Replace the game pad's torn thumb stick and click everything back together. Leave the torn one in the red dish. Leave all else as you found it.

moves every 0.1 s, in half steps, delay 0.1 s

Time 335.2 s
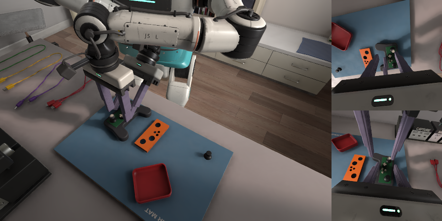C549 R465615348456565438419500558053e431534379 L463609342501600500418500557059e535550349

R502540507508498495500 L487532500
L499520497
hold
hold
hold
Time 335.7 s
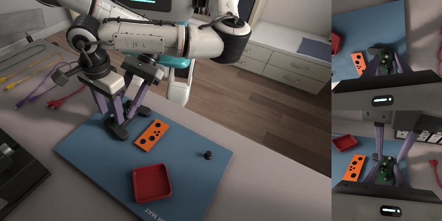C549 R465615348456564437418500558053e431535379 L460614343500600500418500557059e534553349

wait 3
L499502496
hold
L499504496
hold
hold
L499502497500500500460
L499502497500500500460
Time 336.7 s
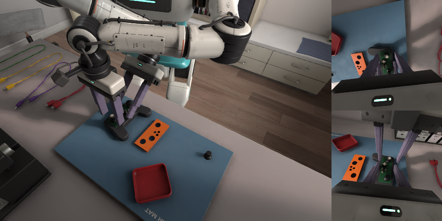C549 R465615348456564437418500558053e431535379 L460614343500600500418500557059e534553349

L499502497502500501460
L501502498502500501460
L501502498500500500466
L499502497
hold
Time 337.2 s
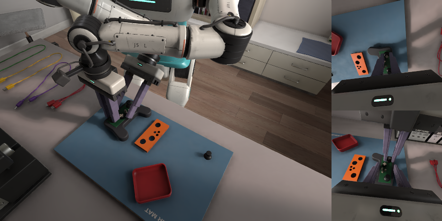C549 R465615348456564437418500558053e431535379 L460614343500600500418500558014e535553349

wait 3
L499492497
L499482497
L499472497
L501476496
R501540504 L505474491
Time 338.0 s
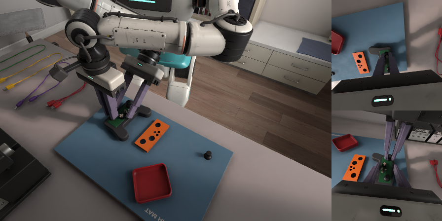C549 R465615348456564437418500558053e431535379 L460610343500600499418500558014e534550349

L511470483
L527482456
L544500433e533492497
L553510419
L554510415
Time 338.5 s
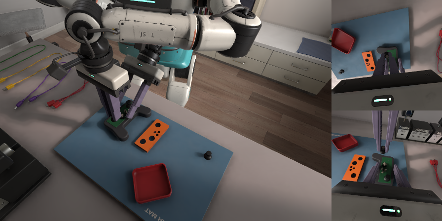C549 R465615348456564437418500558053e431535379 L467605333500600500418500558014e541548348

L555510414
L555510414
L555510414
L555510414
L555512414
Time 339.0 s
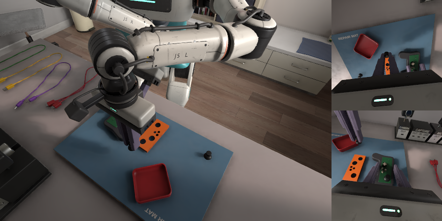C549 R465615348456564437418500558053e431535379 L482607310499600500418499558014e546549348

L553514419
L536532441
L519548466e496512501
L507548486
L502536494
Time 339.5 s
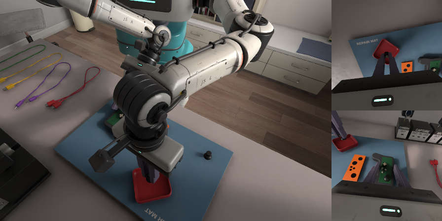C549 R465615348456564437418500558053e431535379 L492614295500600500418500557014e545552348

L499528497
L499522497
L499516497
hold
hold
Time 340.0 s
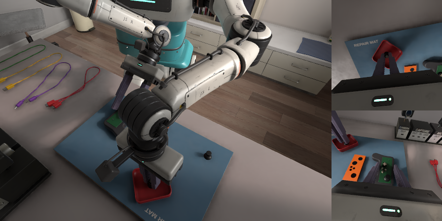C549 R465615348456564437418500558053e431535379 L493619295500600499418500558014e545554348

L499508497503500499521
hold
hold
L499506497
L499500497
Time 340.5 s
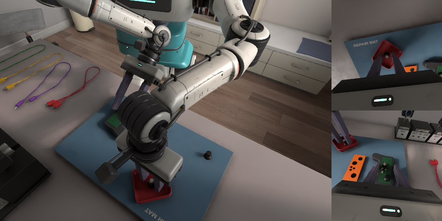C549 R465615348456564437418500558053e431535379 L492620295500600500418500558035e544554348

L499496497
L499484497
L504470499
L527462512
L556464527
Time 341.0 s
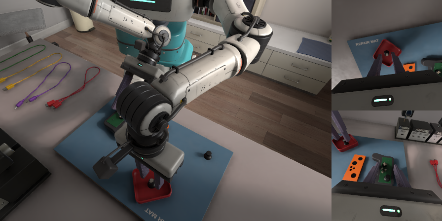C549 R465615348456564437418500558053e431535379 L495613296500600500418500558035e548552348

L580480538
L592498544e613500524
L599504549e612502532
L599506549e605504540
L594508547e594504545
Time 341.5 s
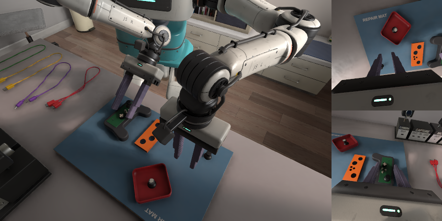C549 R465615348456564437418500558053e431534379 L519610309500600499418500558035e577551356

L583510541e578504543
L554518526e550506531
L526528511
L508524503
hold
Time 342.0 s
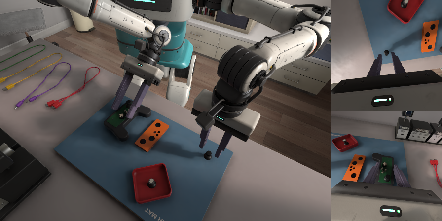C549 R465615348456564437418500558053e431535379 L532614315500600500418500558035e589553363

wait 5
L499504497
hold
hold
L499516496500500500500
L499528496
L501530498
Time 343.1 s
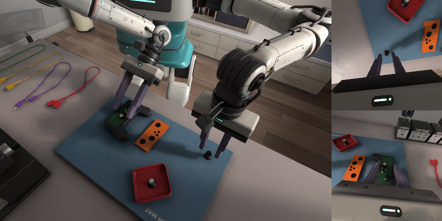C549 R465615348456564437418500558053e431535379 L532616315500600500418500558035e589554363

L499526497
hold
hold
hold
hold
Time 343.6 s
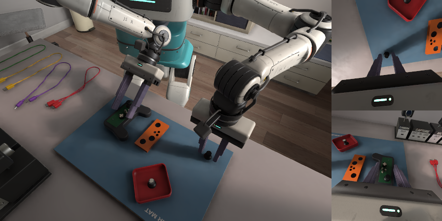C549 R465615348456564437418500558053e431535379 L532620315500600500418500558035e589555363

hold
L501504498500500500465
hold
hold
hold
hold
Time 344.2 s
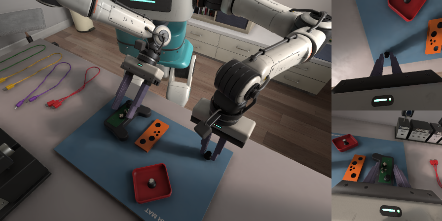C549 R465615348456564437418500558053e431535379 L532620315500600500418500558014e590555363

hold
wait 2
L492486499
L482468502
L467448509
L449440518
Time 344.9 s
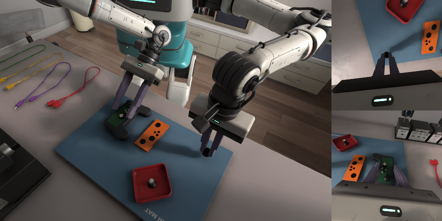C549 R465615348456564437418500558053e431535379 L528614317500600500418500558014e588553362

L426452526
L409476533e445480469
L400492536
L400500536
L399504538
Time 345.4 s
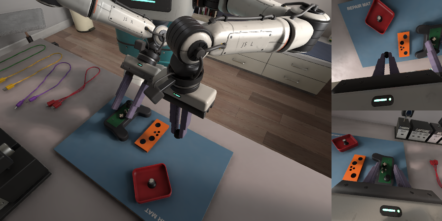C549 R465615348456564437418500558053e431535379 L504606326501600500418501558014e573549354

L397504537
L397504537
L398504535e414492484
L400502536
L400502536
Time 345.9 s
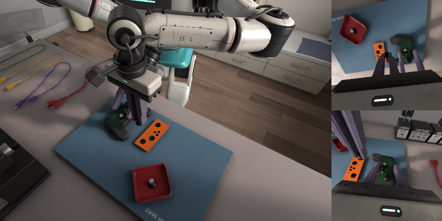C549 R465615348456564437418500558053e431535379 L477606337501600500418501558014e550548349

L407510532
L419520528
L450528516
L479532505
L496524499
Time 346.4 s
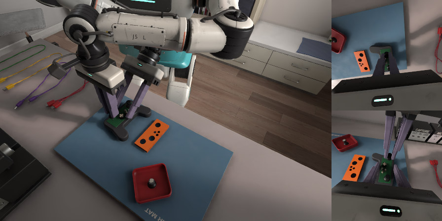C549 R465615348456564437418500558053e431535379 L460611343500600500418500558014e534551349

hold
hold
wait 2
L499506496
L500512494
L499520496
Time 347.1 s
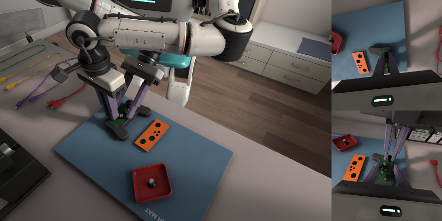C549 R465615348456564437418500558053e431535379 L460613343500600500418500558014e535552349

L499524497
L499526497
L499532497e500508500
hold
L501528498
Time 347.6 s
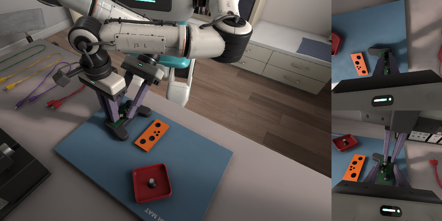C549 R465615348456564437418500558053e431535379 L460615343500600499418500558015e535552349

hold
hold
L501512498
L501502498
L501500498
hold
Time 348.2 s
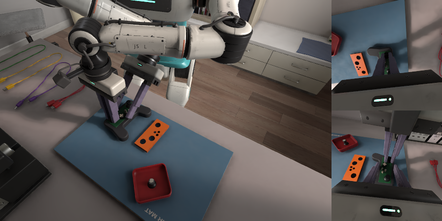C549 R465615348456564437418500558053e431535379 L460615343500600500418500558014e535552349

hold
R501530504 L501502498502500501540
R499520502 L501504498500500500540
R498508499 L501502498501500498540
R500494500 L501500498501500498540
R507486511 L499498497500500500528
R517482523 L498496499
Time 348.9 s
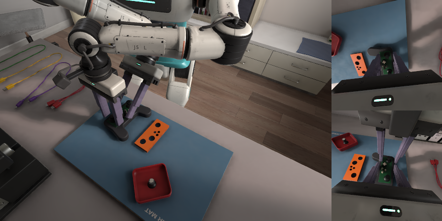C549 R465614348458567439418500557053e429533379 L460615343500600500418500558054e535552349

R526490535e531496503 L500486500
R527498537e535498502 L504476499
R523502532 L524472492
R515502523 L549474484
L571484475
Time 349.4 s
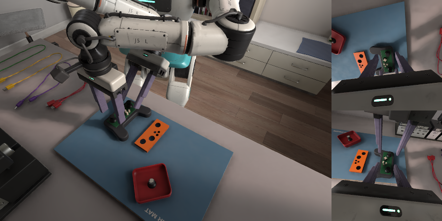C549 R471612357458568439418500557053e435533380 L463610341500600500418500558065e540549348

R503502503 L583498471
L590506469
L588508470e578502509
L571524475e562506510
L551540482
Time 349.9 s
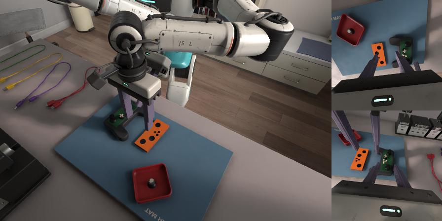C549 R472612357458568440418500557053e436533380 L486610334499600500418500558065e560551350

L529542491
L512532496
L501518498
hold
hold
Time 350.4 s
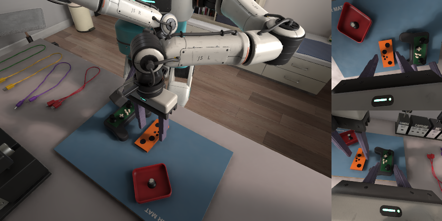C549 R472612357458568440418500557053e436533380 L491618332500600500418500558065e564554351

hold
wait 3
L501498503
hold
hold
hold
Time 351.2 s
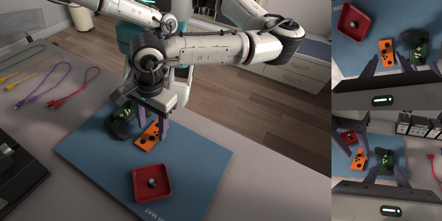C549 R472612357458568440418500557053e436533380 L491617332500600500418500558065e564554351

R500506500500500500512 L499506502
R500514500 L499512502
R500518500 L499518502
R500516500499500502500e504526495 L499520502
R501518503e500532494 L499518502
R501520504e496528494 L500514500
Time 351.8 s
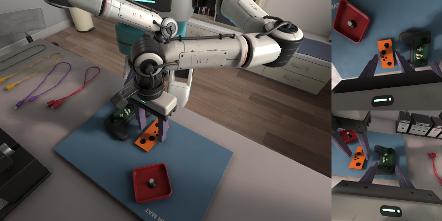C549 R472615357457567439418500557065e437537379 L491621333500600500418500558065e564556351

R500522506e495520496
L501504498
hold
hold
hold
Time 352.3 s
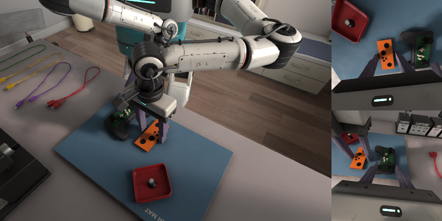C549 R473616358458565437418503558065e437539379 L491622333500600500418500558065e564557351

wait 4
L499502497502500501460
L499502497502500501460
L501502498500500500460
L501500498
hold
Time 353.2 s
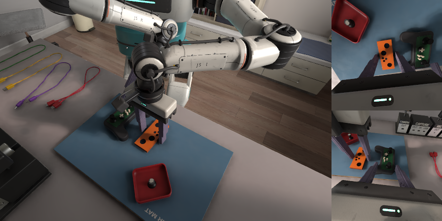C549 R473616358458565437418503558065e437539379 L491622333500600500418500558047e564557351

L501500498500500500460
L500502500500500500490
L500502500500500500490
L499502497503500499490
hold
L499502497500500500500
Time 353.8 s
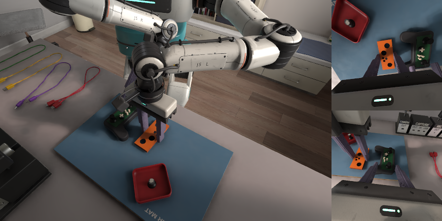C549 R473616358458565437418503558065e437539379 L491622332500600501418500557048e564557351

L500502500
hold
hold
hold
L501482498
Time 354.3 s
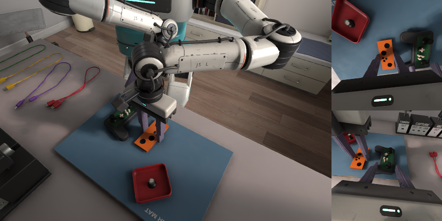C549 R473616358458565437418503558065e437539379 L491622333500600500418500558048e564557351

L501460498
L498434499e497464497
L492418504e488452498
L467424520
L441446540
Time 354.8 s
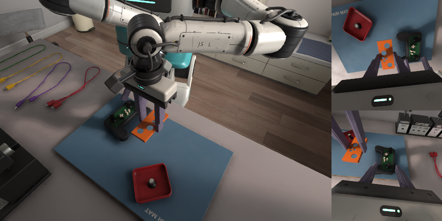C549 R473616358458565437418503558065e436540379 L488605335500600500418500557048e561548350

L421470554
L415494558
L423512553
L438522541
L466532524
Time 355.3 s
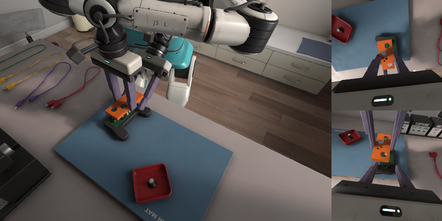C549 R473616358458565437418503558065e436540379 L468604349501600500418500557048e542547349

L489538507
L498538499
L501532498
L501520498
hold
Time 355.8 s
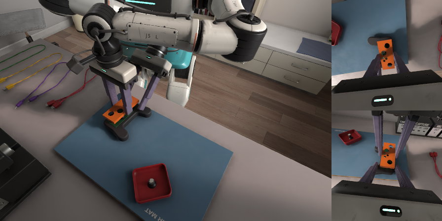C549 R473616358458565437418503558065e436540379 L467612350500600500418500558048e541551348

hold
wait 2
L501508498
L501516498
L501520498
L499520497500498500500
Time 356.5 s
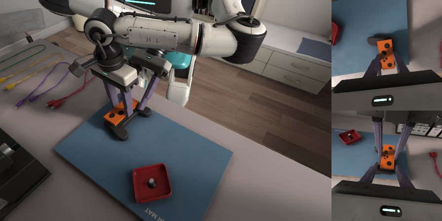C549 R473616358458565437418503558065e436540379 L467614350500600500418500558048e542552348

L498522499
L500526500
L500526500
L501532498
L501534498
